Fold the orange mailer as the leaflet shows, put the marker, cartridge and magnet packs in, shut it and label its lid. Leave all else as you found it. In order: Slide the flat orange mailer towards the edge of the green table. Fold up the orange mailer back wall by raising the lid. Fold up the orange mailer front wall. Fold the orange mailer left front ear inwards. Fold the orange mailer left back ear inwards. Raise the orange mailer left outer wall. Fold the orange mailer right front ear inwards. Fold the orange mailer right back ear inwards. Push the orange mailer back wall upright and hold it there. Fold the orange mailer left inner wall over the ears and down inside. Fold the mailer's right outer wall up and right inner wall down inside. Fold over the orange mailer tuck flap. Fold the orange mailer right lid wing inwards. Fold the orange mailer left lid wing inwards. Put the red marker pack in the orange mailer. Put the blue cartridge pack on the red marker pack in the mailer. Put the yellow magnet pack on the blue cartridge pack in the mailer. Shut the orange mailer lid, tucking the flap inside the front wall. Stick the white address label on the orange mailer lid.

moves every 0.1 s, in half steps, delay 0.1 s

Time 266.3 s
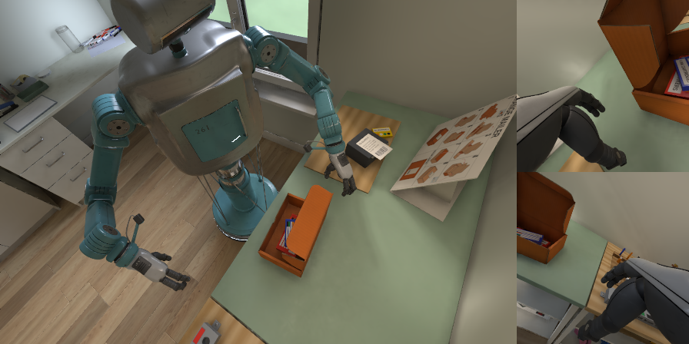C558 R410678279520597510573492432083t515498625i521596626m504596625e340659338 L543696349489599491445502583076t515499624i521408625m504407625e535657448

B497510481
hold
hold
hold
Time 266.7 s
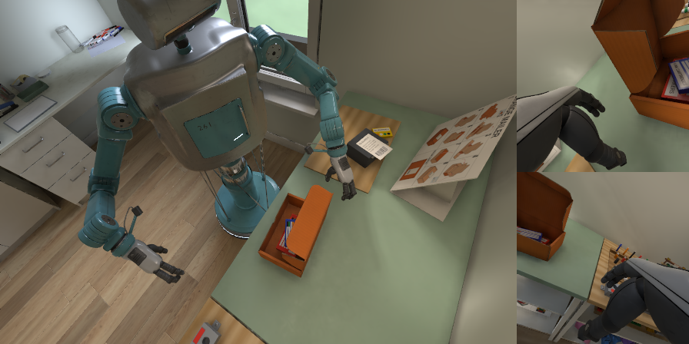C558 R407678282520597509569492428083t515498625i521596626m504596625e339659348 L543696347489599491449502586076t515499624i521408625m504407625e541657445

hold
hold
hold
L507498505
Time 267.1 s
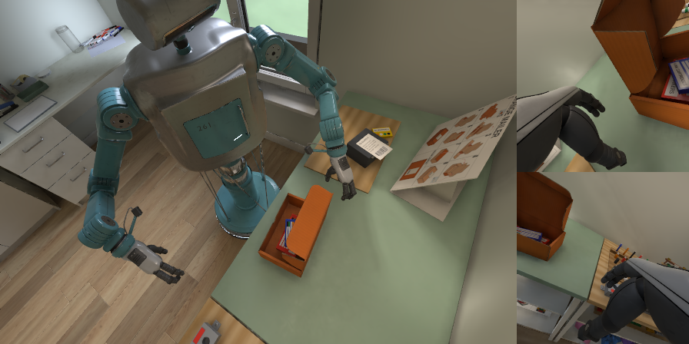C558 R407678282520597509569492428083t515498625i521596626m504596625e339659347 L543696347489599491449502586076t515499624i521408625m504407625e540657445

L537490534503504500500
L572482565504508502500
L589478579506510500500
L592478582506512500500
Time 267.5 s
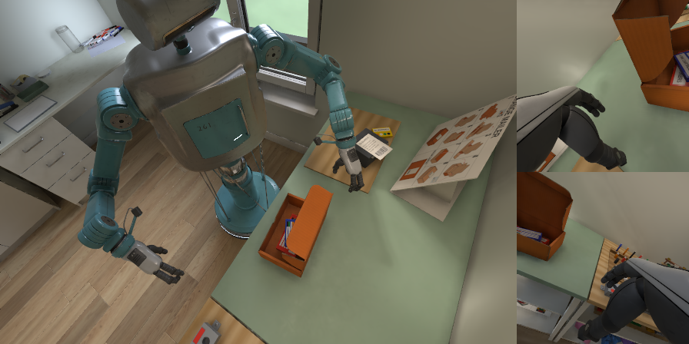C558 R407678282520597509569492428083t515498625i521596626m504596625e339659348 L553694356488599494452500588076t515499624i521408625m504407625e545650451

L591478583506512500500e531394560
L588480583506514500500e515414551
L586482584506514498500e495450544
L586484587506514498500e483478538
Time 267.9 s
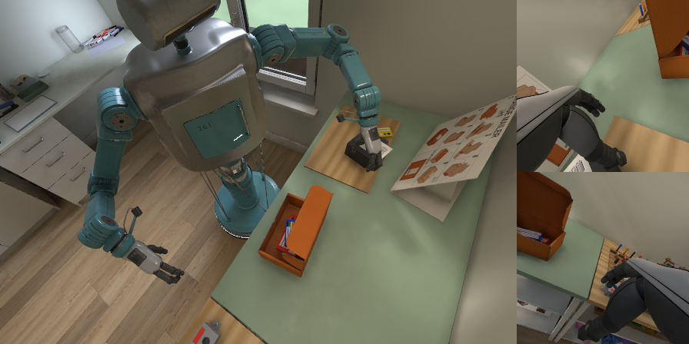C558 R407678282521597509569492428083t515498625i521596626m504596625e339659348 L572690373488599498461497592076t515499624i521408625m504407625e551629464

L583486592505516496500e477500531
L581490594503518495500
L575496596503520495500
L572502599502520493500
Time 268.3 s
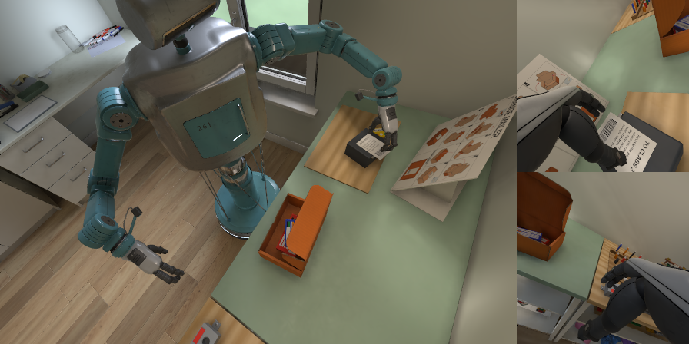C558 R407678282520597509569492428083t515498625i521596626m504596625e339658348 L589687393491600502472496596076t515499624i521408625m504407625e547628471

L568512600501522492500
L561526601499524493500
L550542591498524491500
L536556578498522491500
